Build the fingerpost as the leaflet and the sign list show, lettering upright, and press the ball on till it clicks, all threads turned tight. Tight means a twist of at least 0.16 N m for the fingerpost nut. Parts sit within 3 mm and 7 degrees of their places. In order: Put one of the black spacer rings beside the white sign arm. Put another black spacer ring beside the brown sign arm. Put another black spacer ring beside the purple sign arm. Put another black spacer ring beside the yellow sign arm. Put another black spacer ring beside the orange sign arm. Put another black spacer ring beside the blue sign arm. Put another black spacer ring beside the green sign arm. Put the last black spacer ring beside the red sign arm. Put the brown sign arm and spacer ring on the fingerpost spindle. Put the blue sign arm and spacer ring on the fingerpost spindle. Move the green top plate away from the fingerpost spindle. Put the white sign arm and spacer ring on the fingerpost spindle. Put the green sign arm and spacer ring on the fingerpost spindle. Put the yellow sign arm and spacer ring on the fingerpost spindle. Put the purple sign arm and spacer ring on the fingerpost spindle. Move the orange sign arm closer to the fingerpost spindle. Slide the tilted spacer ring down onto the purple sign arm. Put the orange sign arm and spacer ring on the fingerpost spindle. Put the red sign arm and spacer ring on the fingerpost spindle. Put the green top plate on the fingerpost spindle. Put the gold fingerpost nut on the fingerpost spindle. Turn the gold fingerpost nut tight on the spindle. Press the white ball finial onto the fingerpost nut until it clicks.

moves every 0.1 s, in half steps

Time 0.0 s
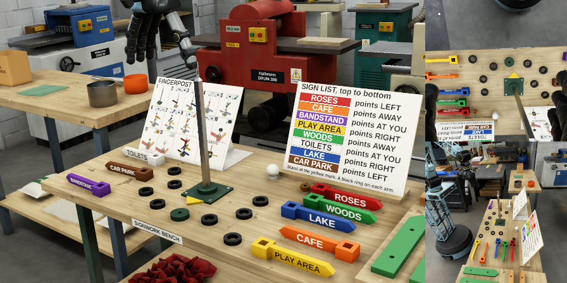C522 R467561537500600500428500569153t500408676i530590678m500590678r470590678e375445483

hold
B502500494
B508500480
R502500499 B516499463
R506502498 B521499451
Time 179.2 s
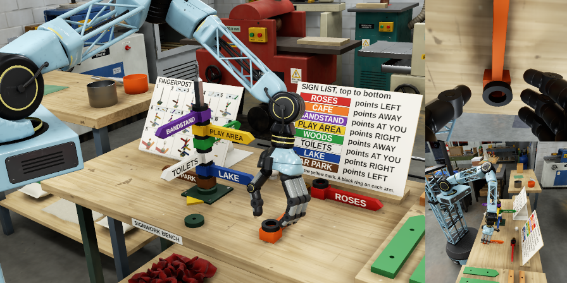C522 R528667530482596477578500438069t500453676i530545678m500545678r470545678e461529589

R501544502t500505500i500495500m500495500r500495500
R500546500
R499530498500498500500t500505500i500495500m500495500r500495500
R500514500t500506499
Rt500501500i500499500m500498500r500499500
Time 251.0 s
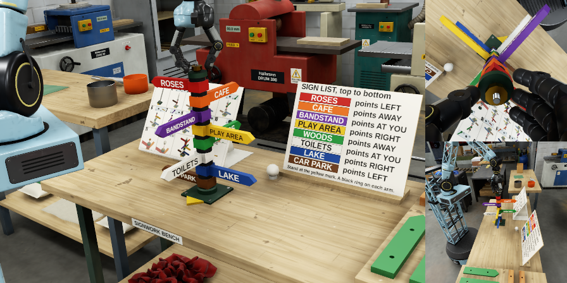C522 R483579597497600500400497498042t500466676i530530678m500531678r470531678e402448545

R498500501
hold
Rm500499500
R502500499500502500500t500504500i500496500m500496500r500497500
R503500501500504500500t500507500i500493500m500492500r500493500
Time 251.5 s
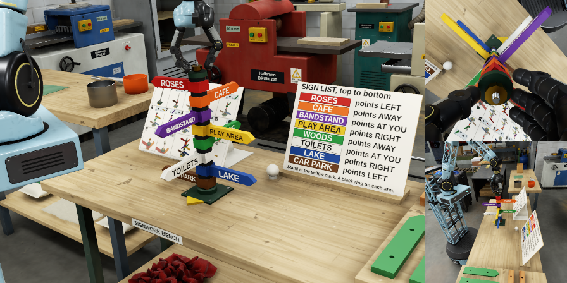C522 R483579597497600500400497498039t500468676i530529678m500530678r470530678e402449545

R504500499500506500500t500510500i500490500m500490500r500490500
R502500499500506500500t500501500i500499500m500499500r500500501
R500500500500508500500t500507498i500498499m500496498r500498499
R502500499500510500500t500515494i500494497m500491496r500495497
R501500497500524500500t500525489i500487495m500486495r500487495
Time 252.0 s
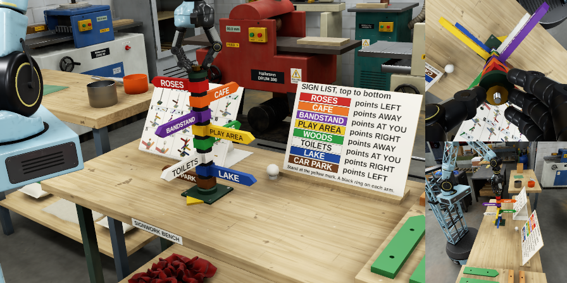C522 R483579597497600500400497506027t500476675i530521676m500526678r470522676e402449546

R499498498500542500500t500524489m500485495
R497498499500562500500t500523490i500491497m500482494r500490497
R496498500500580500500i500495499m500479494r500495499e477504517
R494498500500592500500t500520492
R494498502500594500500t500520492i500498500m500477493r500498500
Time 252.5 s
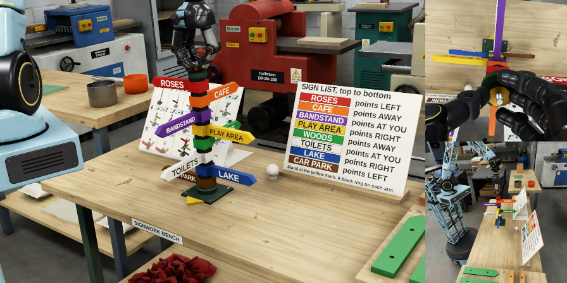C522 R483579596497600502426496567024t500480673i530509673m500527678r470511673e398450549

R494498502500594500500e468508523
R495498504499596498500
R495498504499596498500t500518493i500500501m500478493r500500501e463514531
R495498504502596499500t500517494m500479494r500501501
R496498506502598499500t500516494i500501501m500480494e458522542
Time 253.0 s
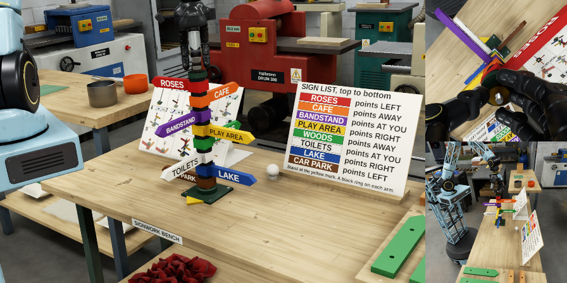C522 R483579596500600504503496600024t500479674i530509674m500527679r470510674e390452556

R498498505500598500500t500515494i500502501r500502501
R498498507499598498500t500513495m500481494
R498498507499600498500t500511496i500503501m500482495r500503501e455538556
R498498505500600500500m500484495r500503501e453546563
R498498507500600500500t500511496i500502501
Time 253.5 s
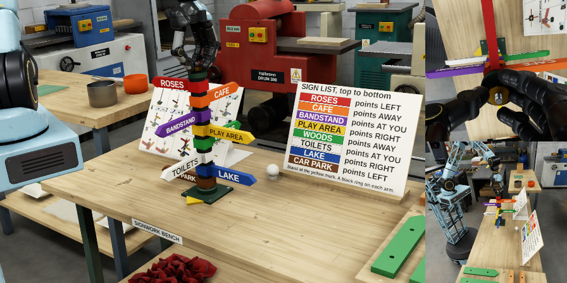C522 R482579596503600502581497559025t500479675i530512675m500526679r470513675e379461569

R500498504502598499500t500510496i500502501e459554562
R500498504502598499500
R500498506500598500500t500511496i500500501m500483495e468562563
R501498504500596500500
R501498502500594500500e477564558
